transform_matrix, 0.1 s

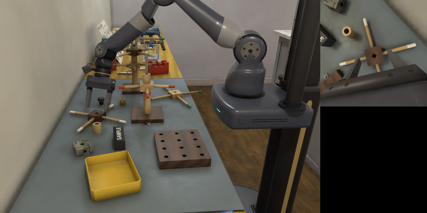R 639 -59 856, 18 38 -91, 91 -42 0, 77. Base. Camera 462 1009 1323, -7 -91 -40, -100 7 1
matrix: 0.377 0.909 0.179 0.639 0.823 -0.418 0.385 -0.059 0.424 0.002 -0.906 0.856; gripper: 0.077
base: 0.000 0.000 0.000

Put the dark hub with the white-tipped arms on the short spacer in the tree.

matrix: 0.376 0.909 0.179 0.639 0.824 -0.416 0.384 -0.058 0.423 0.003 -0.906 0.850
